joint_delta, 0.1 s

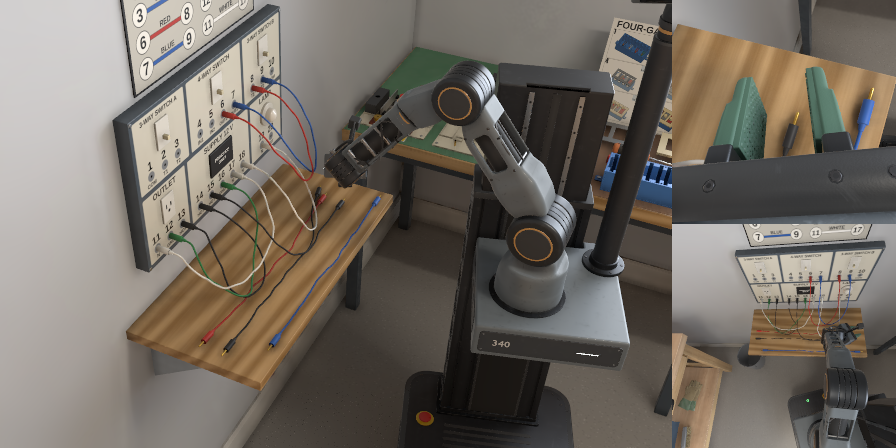R joints 109 31 111 -87 49 -48, -235 -426 112, -83 -11 -55, -13 99 1, 32. Torso joints 466. Base. Camera 1388 -236 1213, -78 -10 -62, -15 99 3

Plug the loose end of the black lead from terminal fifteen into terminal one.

R492605383534530496500 B500500500
